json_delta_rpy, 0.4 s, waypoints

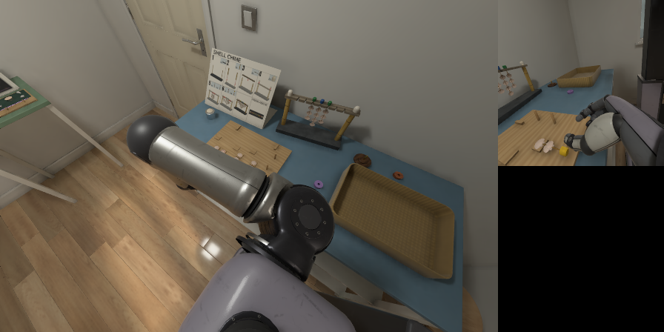R 322 -307 900, -3 -87 -50, -100 1 3, 15, tips 13 20 104, 13 59 106, 5 37 62, -8 34 55. Base. Head -55 58. Camera 91 -58 1491, 30 -43 -85, -82 -57 0

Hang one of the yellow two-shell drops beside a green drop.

{"arm": {"position": {"x": -0.5, "y": -0.2, "z": -48.5}, "grip": 0.20, "thumb": {"thumb_x": 0.2, "thumb_y": -0.8, "thumb_z": 0.0}, "index": {"index_x": 0.0, "index_y": 1.0, "index_z": 0.0}, "middle": {"middle_x": 0.0, "middle_y": 0.1, "middle_z": 0.2}, "ring": {"ring_x": 0.0, "ring_y": 0.0, "ring_z": 0.1}}}
